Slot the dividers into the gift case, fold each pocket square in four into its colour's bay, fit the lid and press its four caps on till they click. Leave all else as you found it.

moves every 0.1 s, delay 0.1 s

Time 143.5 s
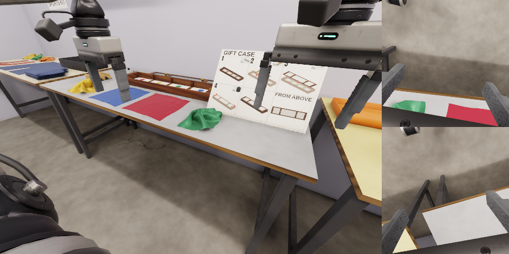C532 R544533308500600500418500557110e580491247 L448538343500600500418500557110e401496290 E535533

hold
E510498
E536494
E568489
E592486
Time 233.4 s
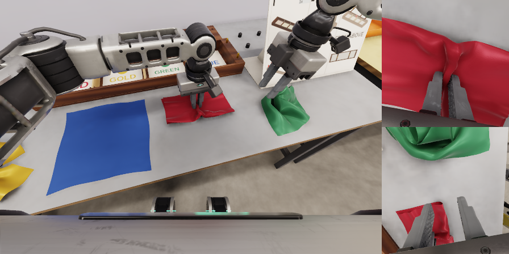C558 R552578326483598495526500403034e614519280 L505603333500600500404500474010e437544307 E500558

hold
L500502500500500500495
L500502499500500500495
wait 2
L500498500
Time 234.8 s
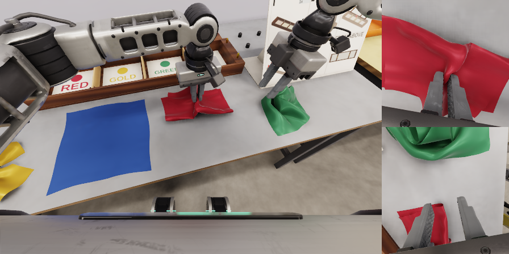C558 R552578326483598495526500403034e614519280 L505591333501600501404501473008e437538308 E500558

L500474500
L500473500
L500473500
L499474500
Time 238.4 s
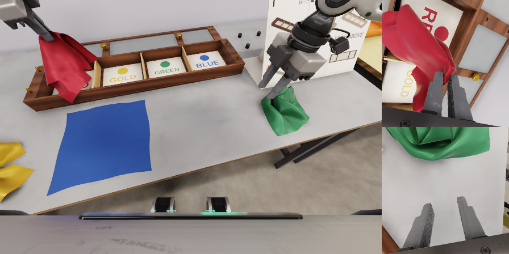C558 R552579326483598495526500403034e614519280 L396558361489592537466462586009e382526274 E500558

L472500512503510504500
L483500508502506503500
L495500503
L500499500
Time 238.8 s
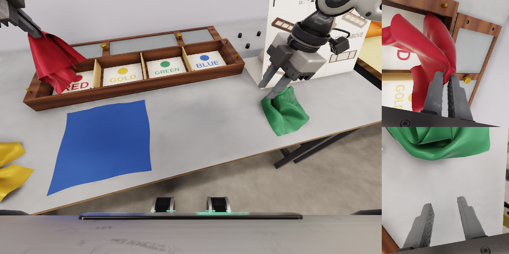C558 R552579326483598495526500403034e614519280 L388558364489591541477458588009e381526273 E500558

hold
hold
L500500500 E513493
E538480
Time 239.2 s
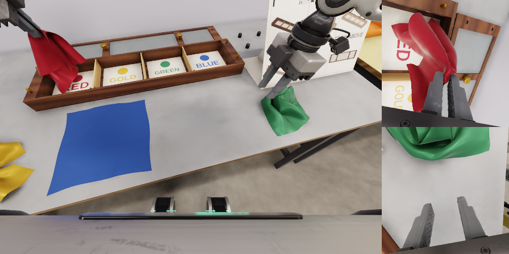C557 R553579325483598495525500403034e615519279 L390558365489591541477458588009e382526274 E501558

E568465
E586455
E583457
E558470
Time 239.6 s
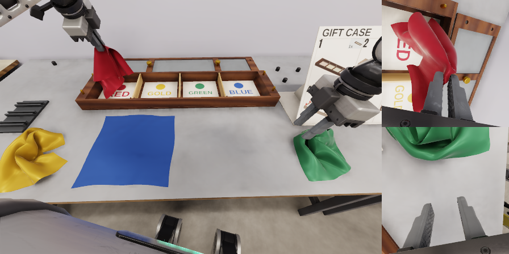C548 R580582302483598501494500400034e624522239 L437562391502591542506458590009e401529307 E519548

hold
hold
hold
hold
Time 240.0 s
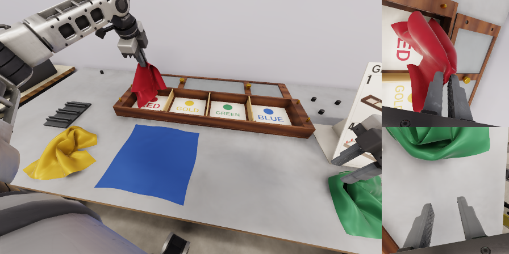C545 R587583293483598503483500401034e624523225 L454563396507591542515458589009e409531317 E525545

hold
hold
hold
L502486494498502501500
L503473488496505502500
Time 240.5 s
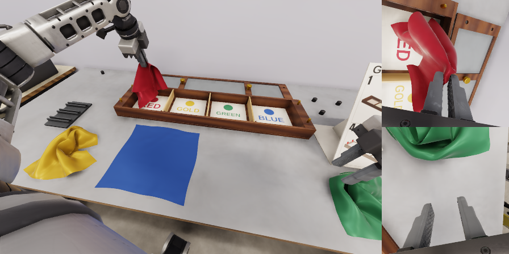C545 R587583293483598503483500401034e624523225 L454562396507591541516458590009e410530317 E525545

L504468485494506503500
L504470485494505503500
L505470485495505503500
L506471485495505503500e509483502
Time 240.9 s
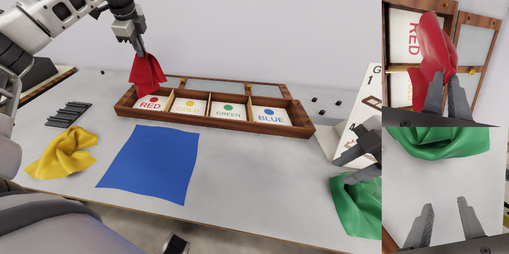C545 R587583293483598503483500401034e624523225 L456548390506594534525466591009e413524318 E525545

L508475485494505503500
L513479484495506503500
L519485484497510503500
L525490484499514503500
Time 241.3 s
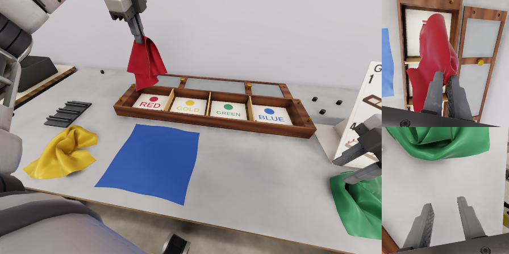C545 R587582293483598503483500401034e624523225 L461537383505596526535474590009e418518320 E525545

L530495483499516504500
L533499482499516504500
L535502482500516503500
L537503482500516503500e515496505
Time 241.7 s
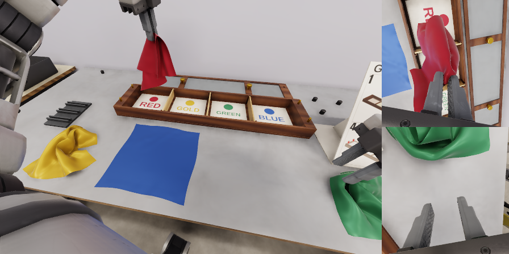C545 R587582293483598503483500401034e624523225 L474535375505597524557478579008e423517322 E525545

L537503483499516503500e517489504
L537502483499516504500e518489503
L536502482500516503500
L536503482500516503500
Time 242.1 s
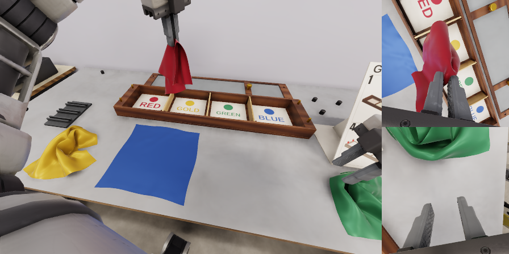C545 R587583293483599503483500401034e624523225 L491537367505597522576482563008e432514324 E525545

L536503482500516503500
L537502482500516504500
L537502482500516504500
L536503482500516503500e526491500
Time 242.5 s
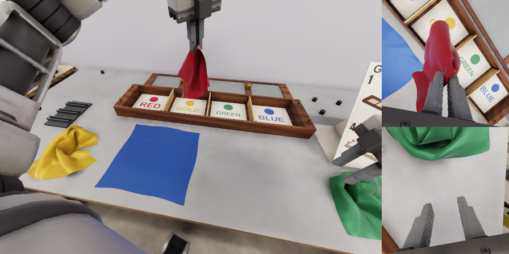C545 R587583293483599503483500401034e624523225 L507538359505598521590487542008e443513326 E525545

L536503483500516503500e525486497
L536501483500516503500e529489497
L536502482499516503500e531495497
L536503482499516503500e532497496
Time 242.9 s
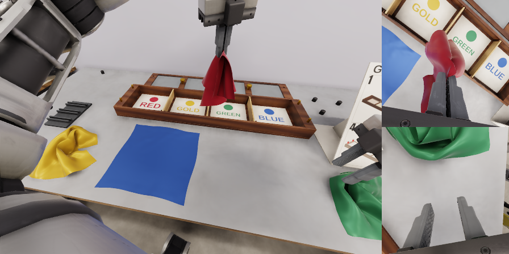C545 R587583293483599503483500401034e624523225 L523539352505598519598492519002e456508325 E525545

L536502482500516503500
L537502482500516503500
L537503482500516504500
L533503484500515503500
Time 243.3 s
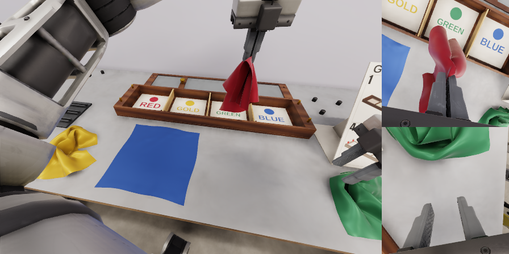C545 R587583293483599503483500401034e624523225 L539540344504598517600497494002e472508322 E525545

L520501490501509502500
L506500497
hold
L500500500500500499500
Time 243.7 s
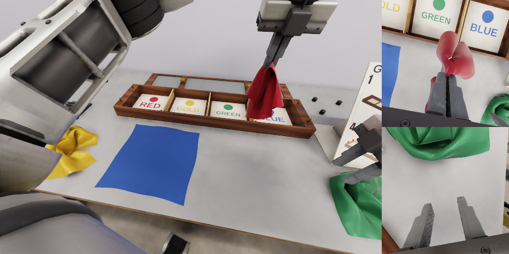C545 R587583293483599503483500401034e624523225 L547541340503598518599500483002e477508320 E525545

L500500500
hold
hold
hold
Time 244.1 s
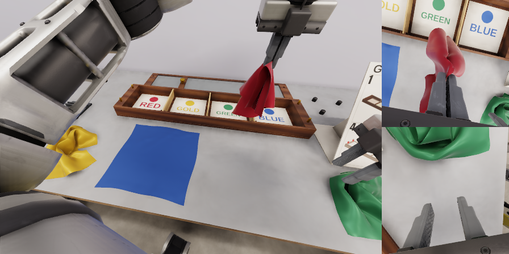C545 R587583293483598503483500401034e624523225 L547541340503598518599500483002e476508320 E525545

E496501
E477506
E447514
E421522
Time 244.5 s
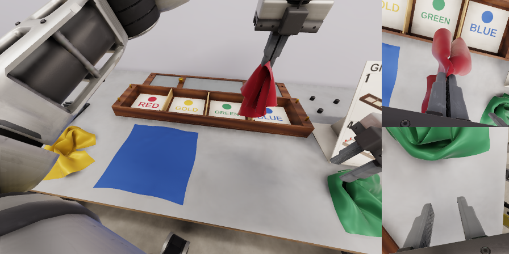C545 R583582297483598502488500401034e624523231 L541541343503598518599500488002e472507319 E522546

E413525
E427521
hold
hold
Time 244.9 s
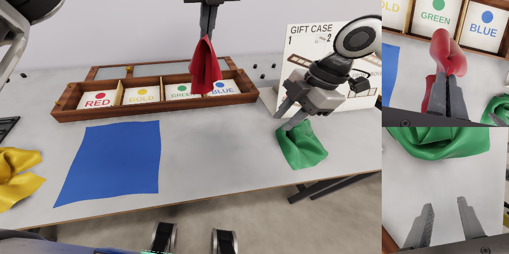C551 R556581322483598496522500402034e616521274 L501539351496598517597500522002e444505305 E502551

hold
hold
hold
hold
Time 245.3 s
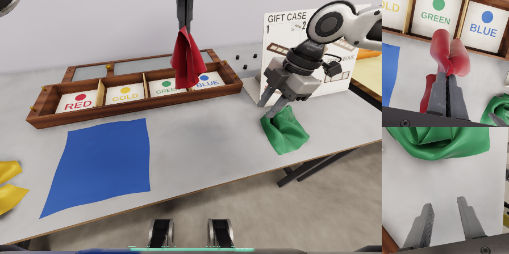C552 R552580325483598495526500403034e614521279 L496538351496598517596500526002e441505303 E500552

hold
hold
hold
hold
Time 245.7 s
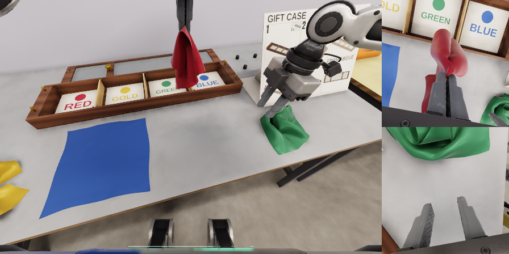C552 R552580325483598495526500403034e614521279 L496538351496598517596500526002e441505303 E500552

hold
hold
hold
hold
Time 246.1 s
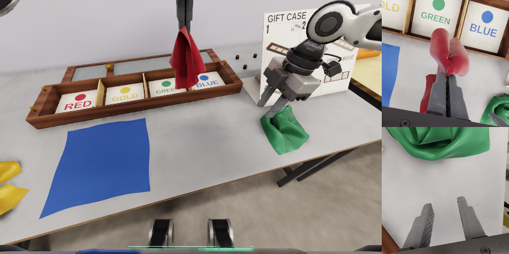C552 R552580325483598495526500403034e614521279 L496538351496598517596500526002e441505303 E500552

hold
hold
hold
hold
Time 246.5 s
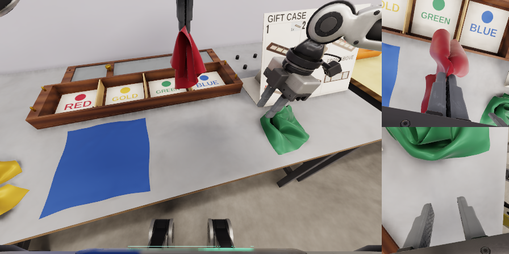C552 R552580325483598495526500403034e614521279 L496538351496598517596500526002e441505303 E500552

hold
hold
hold
hold
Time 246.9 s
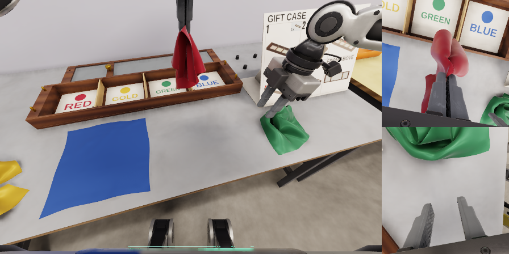C552 R552580325483598495526500403034e614521279 L496538351496598517596500526002e441505303 E500552

hold
hold
hold
hold
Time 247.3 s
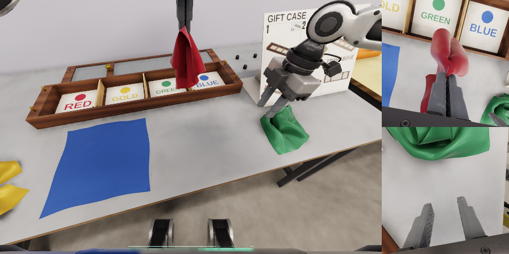C552 R552580325483598495526500403034e614521279 L496538351496598517596500526002e441505303 E500552

hold
hold
hold
hold
L502512495499500500500
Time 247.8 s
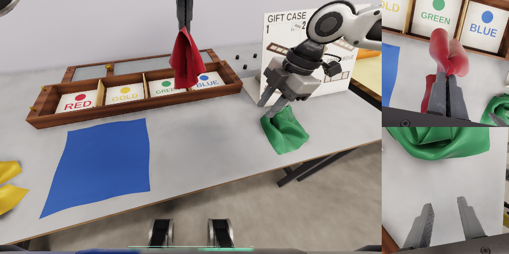C552 R552580325483598495526500403034e614521279 L496538351496598517596500526002e441505303 E500552

L503524490498500500500
L503528488497500500500e492511503
L504525486497500499500
L505524484498500499500
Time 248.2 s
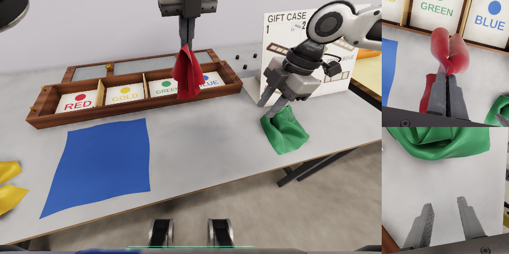C552 R552580325483598495526500403034e614521279 L497549346496599514596500526002e437510304 E500552

L504522483498500500500
L505521482498500500500
L505520481498500499500
L505519480
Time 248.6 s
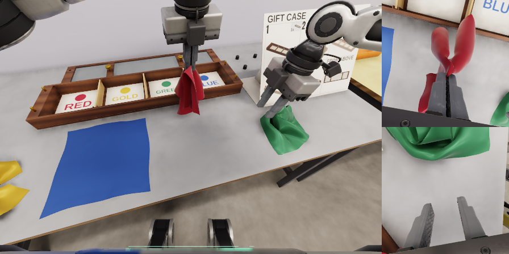C552 R552580325483598495526500403034e614521279 L499559338497599511596500526002e435515305 E500552

L506518479
L506518479498500500500e499507501
L505519480e499507501
L505519480498500499500e498508501
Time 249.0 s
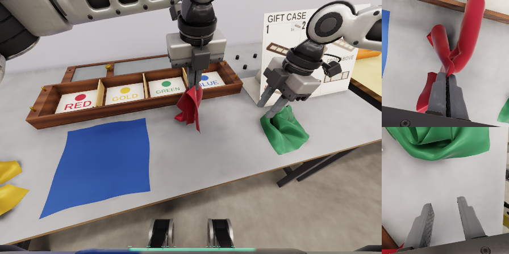C552 R552580325483598495526500403034e614521279 L502567329497600509596500526002e434519306 E500552

L505519480498500499500e499508501
L505518480
L506519479498500500500
L506519479
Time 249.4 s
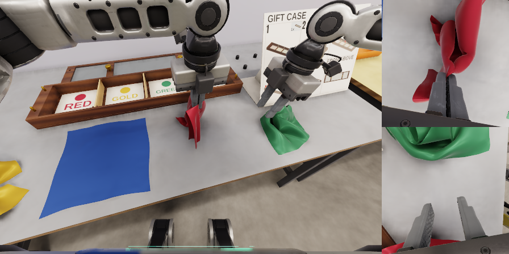C552 R552580325483598495526500403034e614521279 L504575320498600507596500527002e434522306 E500552

L506518480498501499500
L505518480498501499500
L505519480
L506519479498500500500
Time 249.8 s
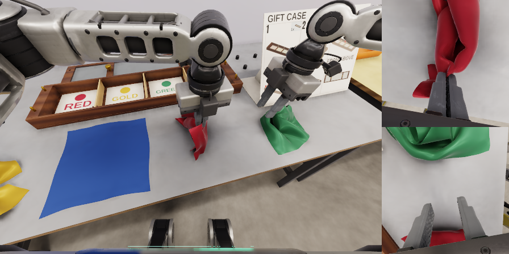C552 R552580325483598495526500403034e614521279 L507584311499600505597500526002e435527307 E500552

L506518479
L505519480499500499500
L505519480498500499500
L505519479
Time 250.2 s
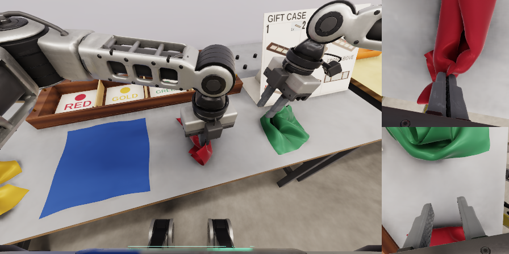C552 R552580325483598495526500403034e614521279 L509592302500600502597500526002e438532307 E500552

L506518479499500500500
L506518480498500499500e508507500
L505517481e507507500
L503511488e504506500
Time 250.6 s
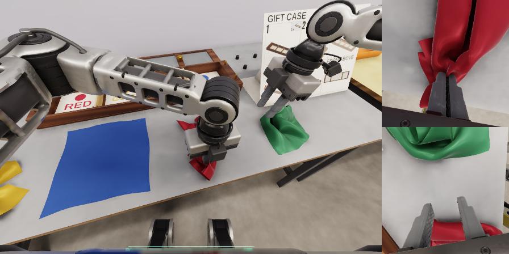C552 R552580325483598495526500403034e614521279 L512600293500600500597500526002e441536307 E500552

Le501503500
hold
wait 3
L500500501
hold
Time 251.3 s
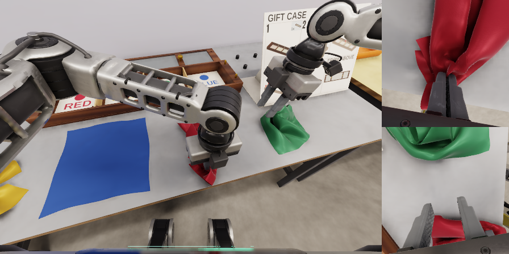C552 R552580325483598495526500403034e614520279 L512601292500600500597500526002e442537307 E500552

hold
hold
L500500500500500500533
hold
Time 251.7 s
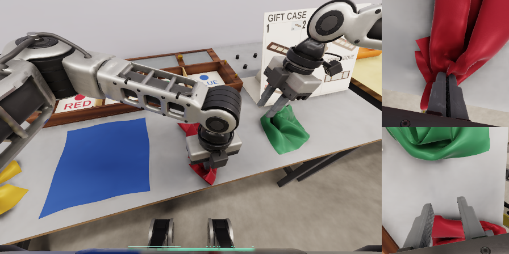C552 R552580325483598495526500403034e614520279 L512601292500600500597500526016e442537307 E500552

hold
hold
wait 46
L500495501
L499485501
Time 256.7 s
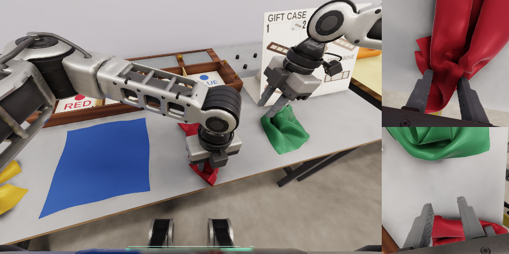C552 R552580325483598495526500403034e614520279 L512600292500600500597500526035e442536307 E500552

L497479501500500500503
L496479501
L496480501500500500504
L494481502
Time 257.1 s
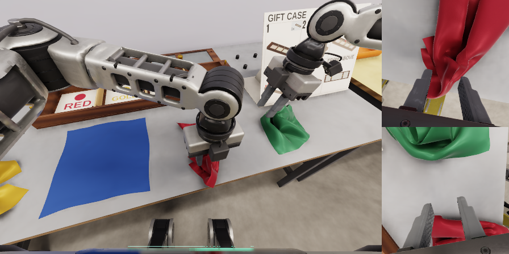C552 R552580325483598495526500403034e614520279 L510591292500600500597500526040e440531307 E500552

L492484503500496501500
L489487504500489501500
L486489505500485500500
L484491505500484500500
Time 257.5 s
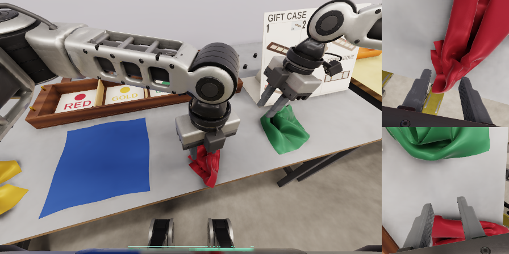C552 R552580325483598495526500403034e614520279 L506584294500600500592500539040e434528307 E500552

L483493505500483500500
L482494506499483500500
L482494506499484500500
L482494506500484500500
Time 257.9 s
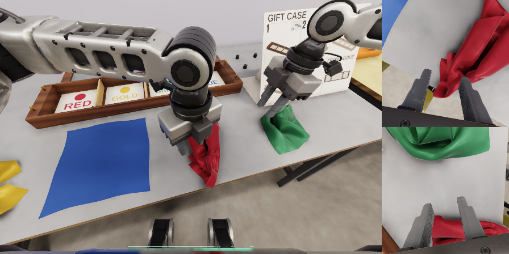C552 R552580325483598495526500403034e614520278 L498581297500600500579500561040e426527305 E500552

L482494506500484500500
L482494506500484500500
L482494506500483501500
L482494506500483501500
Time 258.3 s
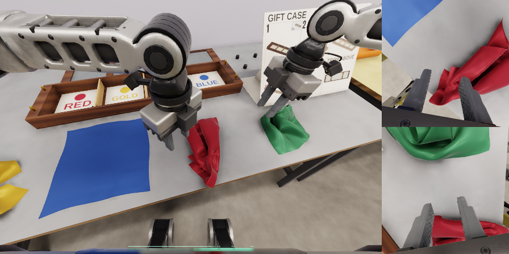C552 R552580325483598495526500403034e614520278 L490579299500600500561500579040e418526302 E500552

L482494506500484500500e482493492
L482494505500484500500
L482494505500484500500
L482494506500484500500
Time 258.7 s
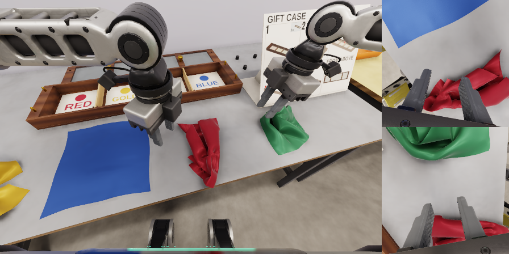C552 R552581325483598495526500403034e614521279 L482577302500600500540500592040e410524298 E500552

L482494506500484500500
L483494506500483500500
L483494506500483500500
L482494506500484501500
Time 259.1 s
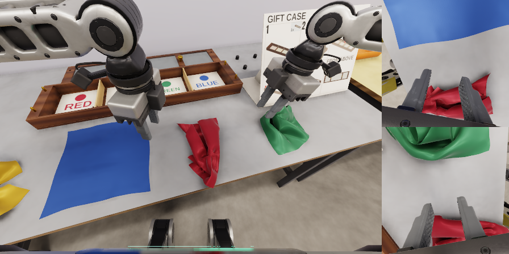C552 R552581325483598495526500403034e614521279 L474574304501600500515500599040e402523294 E500552

L481494506500484501500
L482494506500484500500
L486495504500487500500
hold
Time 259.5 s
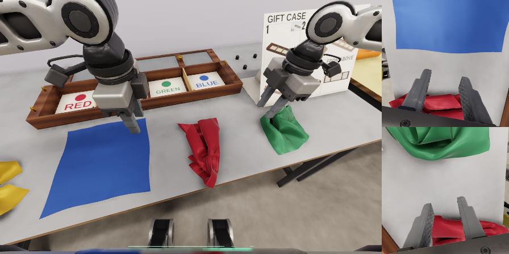C552 R552580325483598495526500403034e614521279 L467571307500600500492500600040e397523289 E500552

hold
hold
R489504503501500499500 L508508508500498499500
R478507507501500498503 L517515515500496498500
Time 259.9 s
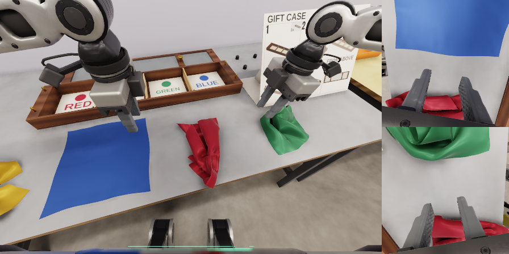C552 R550581325484599496526500403034e613521280 L468572308500600500490500599040e397523290 E500552

R474509508500500497500 L521518518500496498500
R474509508501500497500 L520517517501496498500e517504512
R474509507501500497500e477498521 L520516517501495497500
R474509508501500497500e476497520 L520516517501495497500
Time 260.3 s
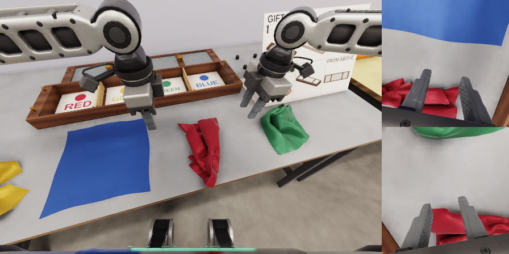C552 R539585328489599497526500403037e604520290 L477580316504600501483500598040e405526296 E500552

R474508508501500497500e475498519 L520517517501496497500
R474508508501500497503 L520517517501496498500
R474508507501500497500 L520517517500495498500
R476508507501500497500 L519516516500496498500
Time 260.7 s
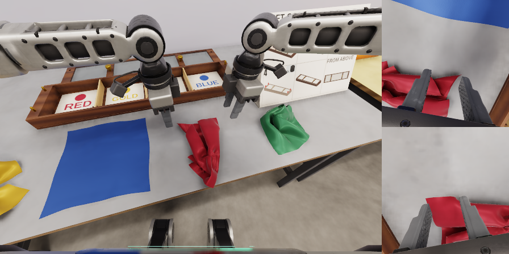C552 R527589332494600498526499403040e592520298 L485587323507600501476500597040e413530300 E500552

R485505504 L511510509501498498500
L504503503
R500500500
hold
